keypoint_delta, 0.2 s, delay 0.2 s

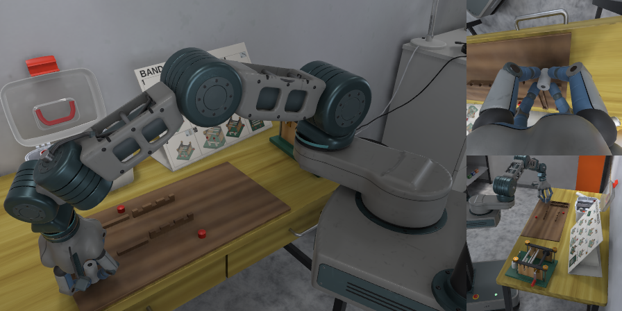R -276 585 533, 2 95 31, -96 -7 27, 27, tips 0 -22 157, 23 0 157, 0 23 157, -23 0 158. Base. Camera 624, 0 52 85, 100 0 0

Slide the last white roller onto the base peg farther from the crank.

R500500500480499505520501495t500507497i489500496m500490496r511500496 B500500500
